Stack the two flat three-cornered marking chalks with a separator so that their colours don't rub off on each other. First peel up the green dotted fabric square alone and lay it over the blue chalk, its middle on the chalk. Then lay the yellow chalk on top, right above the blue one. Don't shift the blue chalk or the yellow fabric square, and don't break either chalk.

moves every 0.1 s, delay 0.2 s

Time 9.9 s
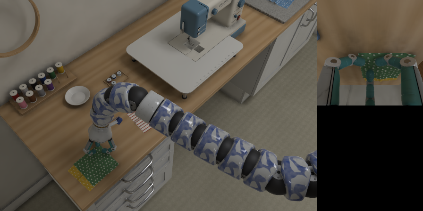C555 R442767385480596480526486404025t500480633i518510632m482510632e515697369

R500506500
R500506499
R500507499
R501499499t500499501
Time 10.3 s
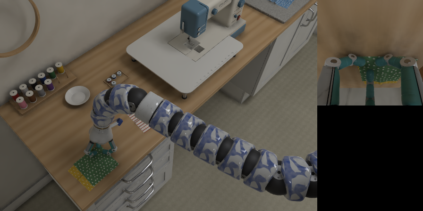C555 R442769385480596480526486404025t500480632i518510632m482510632e515697369

hold
Rt500498502i501500502
hold
hold
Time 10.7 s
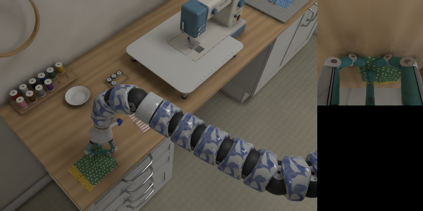C555 R442769385481596481526486404025t500480632i518510632m482510632e515698369

hold
Rt500504500i496497500m504498500
R500501500t500505500
R501501500i496497500m504498500
R501501500t500504500i496498500m504497500
R501501500t500503500i496498500m504497500
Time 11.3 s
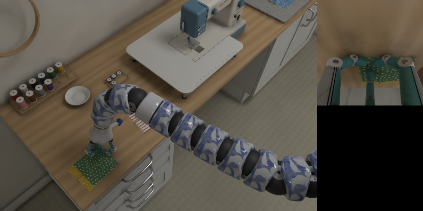C555 R442769385480596481526486404017t500484632i514508632m485509633e515698369

R501502500t500503500i496498500m504497500
R502502501t500504500i496498500m504498500
Ri497497501m505498500
R502501501t500503501i497497501m505498500
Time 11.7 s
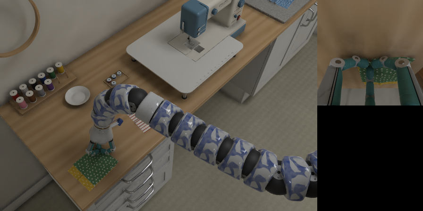C555 R442769385480596481526486404007t500488632i509506632m489506633e515698369

R502502501t500503501i497497501m505497500
Rt500504501i496497501m505497500
Rt500502500i501499500m505497499
Rt500499500m506497499
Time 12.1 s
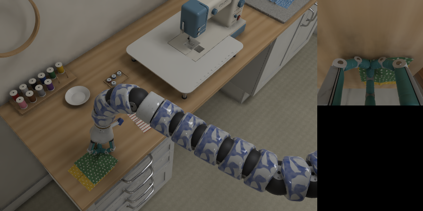C555 R443769386480596481526486404000t500491633i506505633m494504634e516698370

R501502500t500503498i496496497m505497496
Rt500505497i493494495m507496493
Rt500507496i491493494m508495492
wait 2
R501496502
R502491504
R501486507
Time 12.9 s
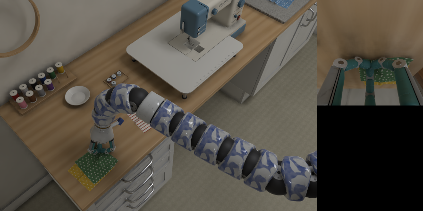C555 R443769386480596480526486404000t500492632i506506633m495502634e516698370

R501484506501500501500
R501488504
hold
R502498500
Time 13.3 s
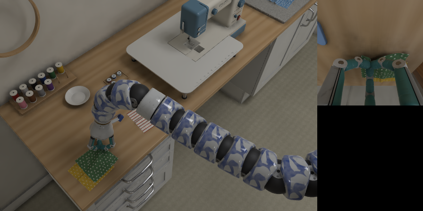C555 R443765388480596481526487404000t500492633i506505633m495502634e516696371

hold
hold
hold
hold
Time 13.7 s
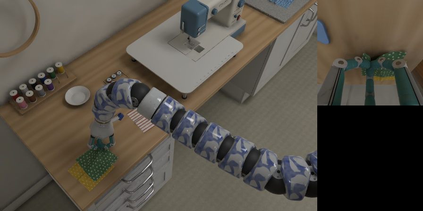C555 R443765388480596481526487404000t500492633i506505633m495502634e517696371

hold
R501499499
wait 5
R498497512502495500500e492490507
R496496524504489500500e487488517
R494494536505487499500
R492493538505488499500
R492493537505491499500
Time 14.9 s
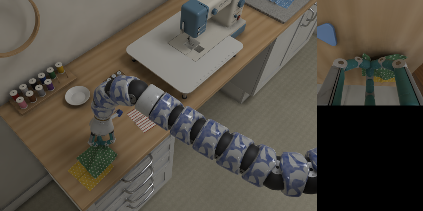C555 R443764393481597482532489406000t500492633i506505633m495502634e515694373

R494496533504493499500
R495498532504494499500
R494497534505494501500
R495499537507495503500
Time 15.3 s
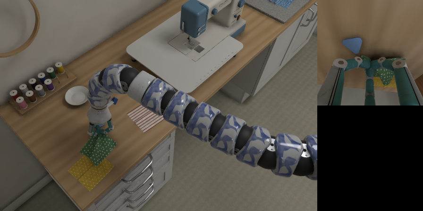C555 R440763406485598486543493410000t500492633i506505633m495502634e509686385

R493500539508495506500
R493502537508496507500
R495505531507497507500
R496508525506499506500
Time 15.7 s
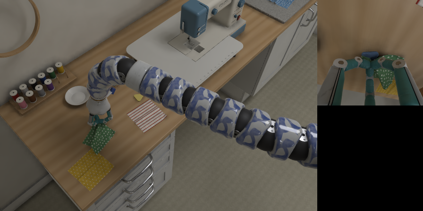C555 R438763419482598493548502413000t500492633i506505633m495502634e509683393

R496510520506500506500
R497511517505500505500
R499509511
R500504505
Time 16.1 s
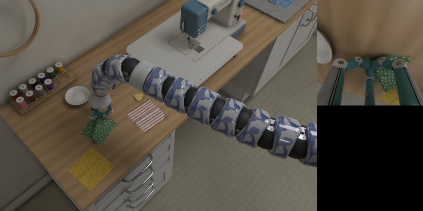C555 R437767427477597499549511413000t500492633i506505633m495502633e511690396

hold
hold
hold
hold
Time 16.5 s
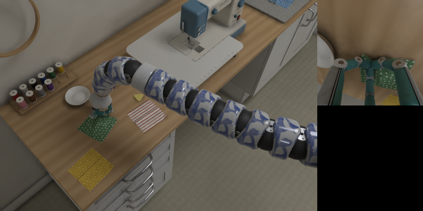C555 R437768429475597500549512414000t500492633i506505633m495502633e512691396

hold
hold
hold
hold
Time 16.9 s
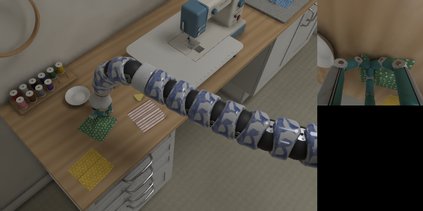C555 R437768429475597500549513414000t500492633i506505633m495502633e512692396

hold
hold
hold
hold
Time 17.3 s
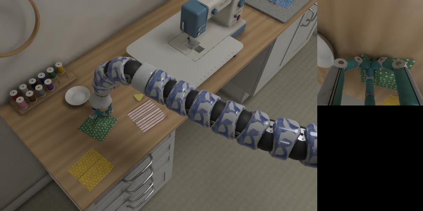C555 R437768429475597500549513414000t500492633i505506633m495502633e512692396

hold
hold
hold
hold
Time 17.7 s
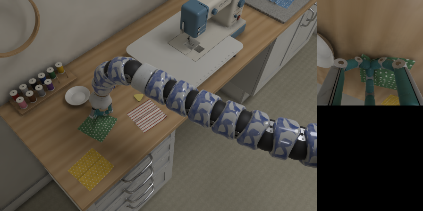C555 R437768429475597500549513414000t500492633i505506633m495502633e512692396

hold
hold
hold
hold
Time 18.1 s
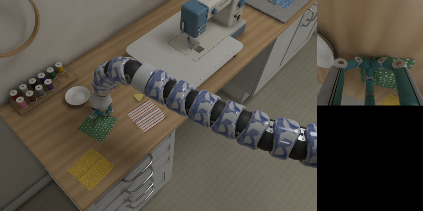C555 R437768429475597500549513414000t500492633i505506633m495502633e512692396

hold
hold
hold
hold
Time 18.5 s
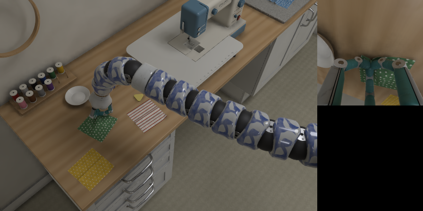C555 R437768429475597500549513414000t500492633i505506633m495502633e512692396

hold
hold
hold
hold
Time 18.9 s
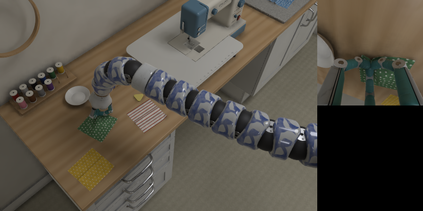C555 R437768429475597500549513414000t500492633i505506633m495502633e512692396

hold
hold
hold
hold
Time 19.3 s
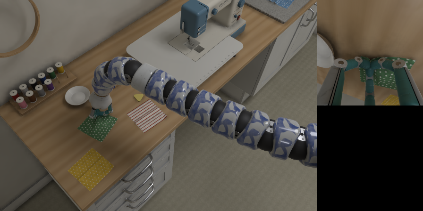C555 R437768429475597500549513414000t500492633i505506633m495502633e512692396

hold
hold
hold
hold
hold
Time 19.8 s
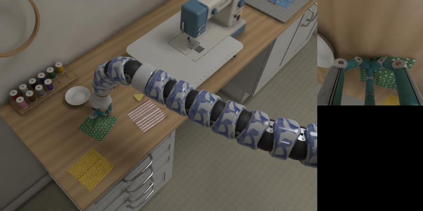C555 R437768429475597500549513414000t500492633i505506633m495502633e512692396

hold
hold
hold
hold
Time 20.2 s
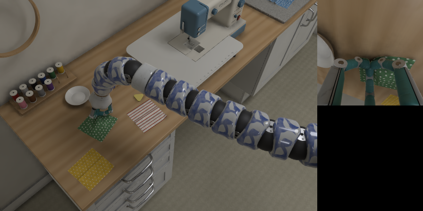C555 R437768429475597500549513414000t500492633i505506633m495502633e512692396

hold
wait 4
R500498499t500505497i494493494m508497494
Rt500497499i502498497m500502497
R501497499t500486500i513505499m487509499
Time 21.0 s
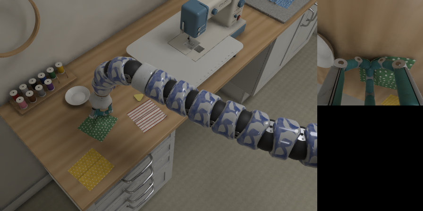C555 R437768429475597500549513414000t500492633i505506633m495502633e512692396

R501496499t500481502i519508500m480513500
R502489498t500483502i517509501
R504481500500500499500e501492499
R514476506501504495500e500484499
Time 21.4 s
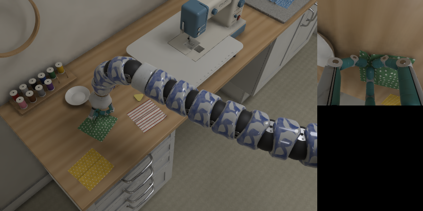C555 R437767429475597500549512414028t500477634i518511632m482511633e512692396

R526476513502508490500t500499499e497474500
R538479520502512486500e497468503
R545484526501514485500e498466508
R552492529498516485500
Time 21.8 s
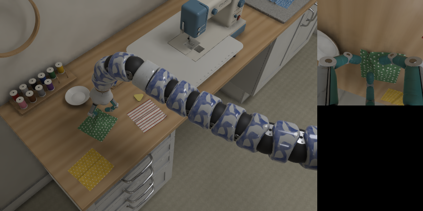C555 R442760431481598502545511411042t500471633i525515633m475515633e513687395

R556498530496516487500
R557506531496517491500
R556511529497516494500
R553517527499515496500e530528514
